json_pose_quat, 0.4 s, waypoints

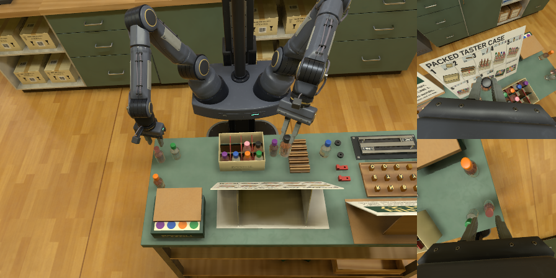R 391 -354 144, 0 1 -100, -24 -97 -1, 40. L 514 143 333, 49 -28 -83, -50 -87 0, 22. Base. Camera 1120 -7 1255, -55 -10 -83, -2 99 -10
{"right": {"position": [0.391, -0.354, 0.144], "rotation": [0.003, -0.993, 0.121, 0.001], "gripper": 0.040}, "left": {"position": [0.514, 0.143, 0.333], "rotation": [0.074, 0.923, -0.249, 0.284], "gripper": 0.022}, "base": [0.000, 0.000, 0.000]}

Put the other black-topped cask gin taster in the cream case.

{"right": {"position": [0.392, -0.363, 0.132], "rotation": [-0.001, -0.992, 0.128, 0.004]}, "left": {"position": [0.439, 0.017, 0.264], "rotation": [0.067, 0.931, -0.218, 0.285], "gripper": 0.000}}
